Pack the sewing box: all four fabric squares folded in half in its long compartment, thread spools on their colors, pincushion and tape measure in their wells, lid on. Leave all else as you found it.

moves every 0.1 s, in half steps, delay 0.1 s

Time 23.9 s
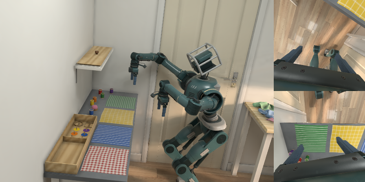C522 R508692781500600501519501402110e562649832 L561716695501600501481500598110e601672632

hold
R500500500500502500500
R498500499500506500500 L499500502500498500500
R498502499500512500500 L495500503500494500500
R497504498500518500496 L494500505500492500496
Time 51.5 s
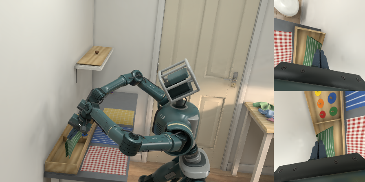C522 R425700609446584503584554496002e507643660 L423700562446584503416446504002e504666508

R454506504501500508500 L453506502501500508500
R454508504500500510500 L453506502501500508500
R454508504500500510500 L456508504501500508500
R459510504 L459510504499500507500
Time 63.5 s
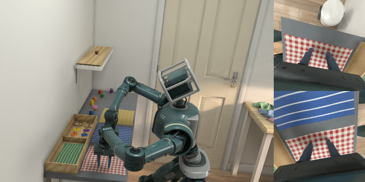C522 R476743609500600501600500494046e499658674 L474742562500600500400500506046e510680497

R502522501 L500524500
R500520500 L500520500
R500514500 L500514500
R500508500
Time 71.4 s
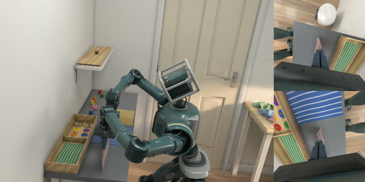C522 R473710609493600501600507494002e507644676 L470710561493600500400493505002e512667498

R477474500501500511500 L478474498500500510500
R473476499502500514500 L473476499500500513500
R468478498501500516500 L467478500501500516500
R467482500501500516500 L467482500502500517500
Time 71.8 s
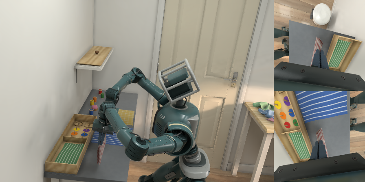C522 R468704608484599501598516494002e509641675 L465704561484599500401484505002e512666498

R467488500502500514500 L467486500502500514500
R470490499502500514500 L471490498502500514500
R477492500500500513500 L476494499500500513500
R482494501500500510500 L480496500500500510500
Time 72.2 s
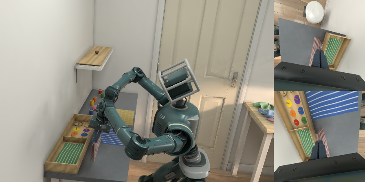C522 R461701608473596502596527495002e509640674 L458701561473596501404473505002e512666498

R487498500501500506500 L487498500501500506500
R490500500502500504500 L493500499500500503500
R496500499500500503500
hold
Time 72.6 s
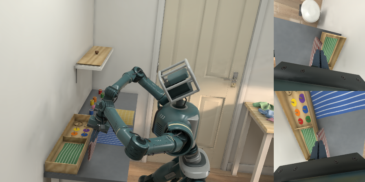C522 R458701608469595502595531495002e509640673 L456701561470595501405469505002e512666498

hold
hold
hold
hold
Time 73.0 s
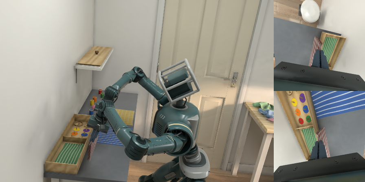C522 R458701608469595502595531495002e509640673 L456701561469595501405469505002e512666498

hold
hold
hold
hold
R497500500 L497498500e503492500
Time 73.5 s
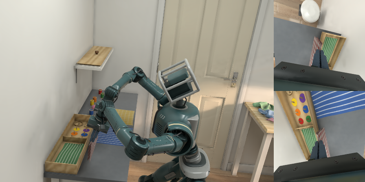C522 R458701608469595502595531495002e509640673 L456701561469595501405469505002e512666498

R494500501 L494498501500500503500
R490498500500500503500 L489498501
R484496501501500506500 L483498499501500506500
R479496501501500506500 L477496500501500506500
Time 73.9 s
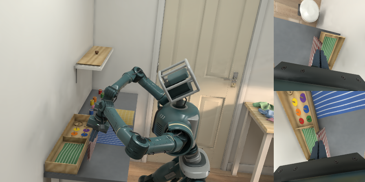C522 R457701608468595502594532495002e509640673 L454701561468595502405468505002e512665499

R472496501501500508500 L474496500501500508500
R466496501500500510500 L467496500500500510500
R462496500500500510500 L462496500500500510500
R458496502501500511500 L458496502501500511500
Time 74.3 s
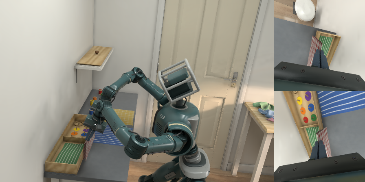C522 R450700608462592502592538495002e508641671 L447700561462592502408462505002e510665500

R455498503501500511500 L456496501501500511500
R453498502501500511500 L454496500501500511500
R453498502501500511500 L453498502501500511500
R455498503500500510500 L453500502500500510500
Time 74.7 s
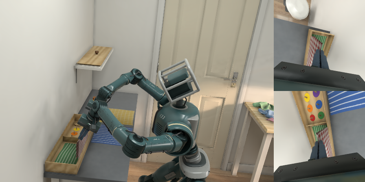C522 R440699608455589503589546495002e507643668 L438699561455589503411455505002e508666502

R455500503500500510500 L453500502500500510500
R454500504501500511500 L455500503500500510500
R454500504501500511500 L455498503500500510500
R452502503501500508500 L452500503501500508500
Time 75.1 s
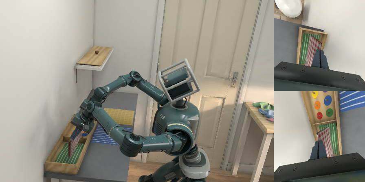C522 R430699609448585503585552495002e505646666 L427699561448586503415448505002e505667506

R449502503501500508500 L449504503503500510500
R446504504500500510500 L448506502501500511500
R448506505500500510500 L446506504500500510500e486500522
R451510505501500508500 L449508503499500507500
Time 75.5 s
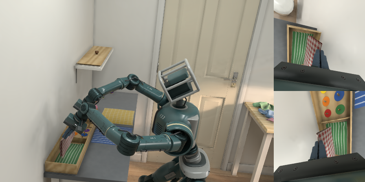C522 R419700609443582503582558496002e502652661 L416700562443582503418442504002e501668510

R454512504501500508500 L453510502499500507500
R460514502 L460514502501500506500
R468516503 L468516503
R475522503 L476522502500500503500
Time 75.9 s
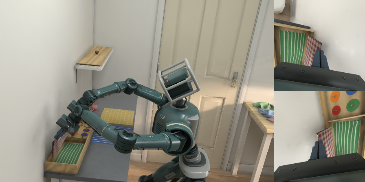C522 R409702610439579503579561496002e500658656 L406702563439579504421439504002e498670515

R480530502500500503500 L482530501
R486534502 L487534500
R490534503 L490534500
R494530501 L494528501
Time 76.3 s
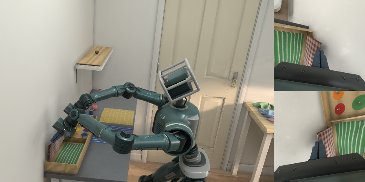C522 R405709610438579503579562496002e498663654 L403709563439579504421438505002e497673516

R497524500 L497524500
R499516502 L498516499
R499508502 L498508499
L500504500
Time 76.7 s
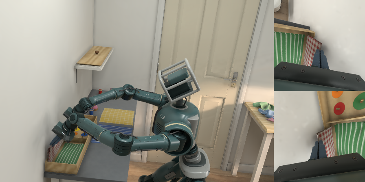C522 R405714610438579503578562496002e498665654 L402714563438579504421438505002e496675517

R500500500
hold
hold
R500500500
